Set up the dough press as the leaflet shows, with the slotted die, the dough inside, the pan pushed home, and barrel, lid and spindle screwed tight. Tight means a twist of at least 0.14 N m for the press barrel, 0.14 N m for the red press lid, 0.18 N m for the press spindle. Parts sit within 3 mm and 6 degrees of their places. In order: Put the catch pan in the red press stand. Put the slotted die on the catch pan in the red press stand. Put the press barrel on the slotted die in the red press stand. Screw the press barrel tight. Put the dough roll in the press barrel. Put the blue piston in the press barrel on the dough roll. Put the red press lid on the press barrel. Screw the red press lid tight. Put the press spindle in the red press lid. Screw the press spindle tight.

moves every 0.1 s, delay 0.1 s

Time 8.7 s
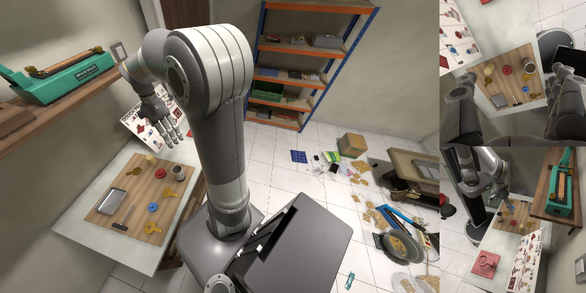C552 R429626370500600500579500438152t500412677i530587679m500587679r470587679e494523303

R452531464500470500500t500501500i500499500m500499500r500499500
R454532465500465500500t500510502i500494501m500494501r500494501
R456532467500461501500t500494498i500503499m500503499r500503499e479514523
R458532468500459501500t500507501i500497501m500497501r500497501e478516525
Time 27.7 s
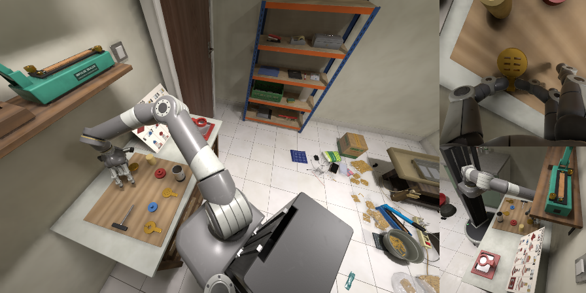C552 R363687357500600500533500406010t500480660i530595676m500513661r470595676e456584357

R535460518500522501500
R543462521500528501500
R548468524500533500500e547471503
R548475526500537500500
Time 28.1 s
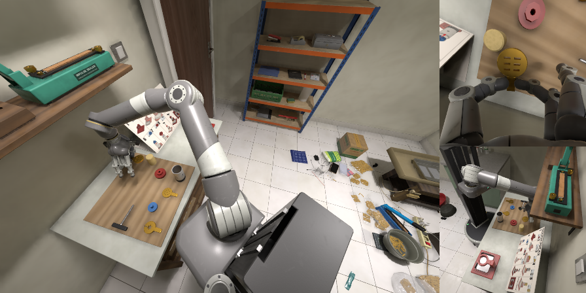C552 R377671364498600501500501400010t500480660i530595676m500513661r470595676e472571359

R547480526500539501500
R544485525500540501500
R541489525501541500500e531483493
R538492525501542500500e526487493
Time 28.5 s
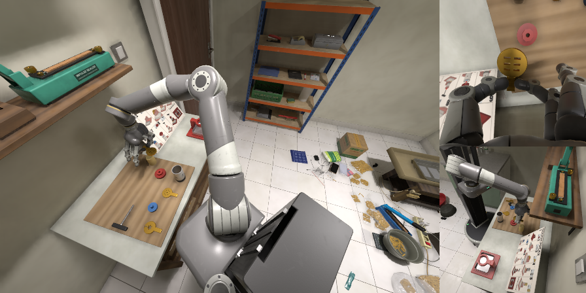C552 R399661377497600504437501422010t500480660i530595676m500513661r470595676e495558357

R535494524501541500500
R534495523501541499500
R532496524501541499500
R531497525501541499500e512493494
